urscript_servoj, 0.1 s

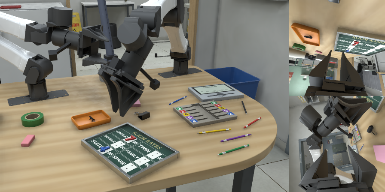R joints 52 -62 167 -9 100 -91, 285 -131 194, 74 66 -12, -6 -11 -99, 63. L joints 47 49 52 45 71 -26, 421 -145 65, 12 -60 -79, 98 18 1, 31. Camera 1079 -422 401, -82 43 -38, 47 88 0
servoj([0.9045, -1.0777, 2.9210, -0.1510, 1.7446, -1.5885]) # right
rq_move(41) # right
servoj([0.8265, 0.8545, 0.9159, 0.7863, 1.2423, -0.4623]) # left
rq_move(150) # left

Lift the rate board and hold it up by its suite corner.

servoj([0.8311, 0.8544, 0.9901, 0.7357, 1.2653, -0.4367]) # left
